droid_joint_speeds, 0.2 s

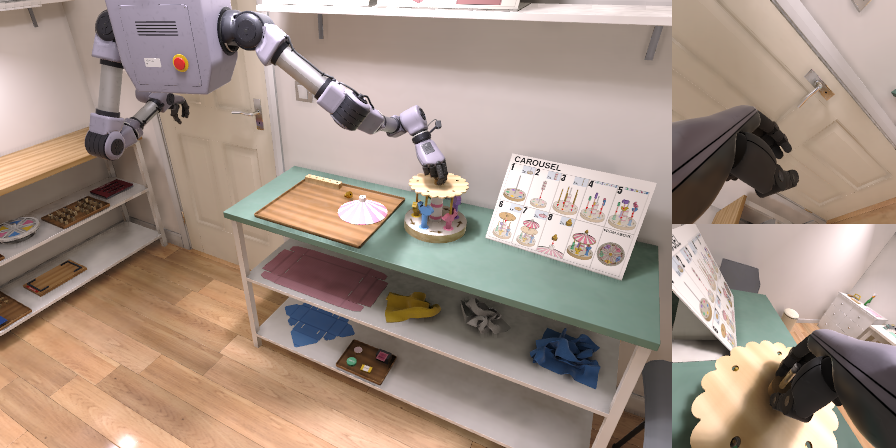R joints -11 53 70 23 -88 145, 222 -760 196, 10 -20 -98, -86 -50 2, 21, tips 15 28 124, 22 64 125, 5 63 125, -12 43 56, -28 40 51. L joints -28 9 136 0 -50 0, 382 304 305, 36 12 -92, -93 13 -35, 25, tips 15 -27 124, 22 -67 125, 5 -67 125, -11 -40 66, -27 -37 59. Torso joints 730. Base. Camera -1220 -796 885, 82 23 -52, 25 -97 -4

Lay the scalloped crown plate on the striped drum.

[-0.06, 0.02, 0.05, 0.01, 0.07, -0.01, 0.94, 0.000, 0.000, 0.000, -0.002, -0.005, -0.003, 0.000, 0.000, 0.000, 0.000, 0.000, 0.000, 0.000, 0.000, 0.000, 0.00, 0.00, 0.00, 0.00, 0.00, 0.00, 0.74, 0.000, 0.000, 0.000, 0.000, 0.000, 0.000, 0.000, 0.000, 0.000, 0.000, 0.000, 0.000, 0.000, 0.000, 0.000, 0.000, 0.000, 0.000, 0.00]
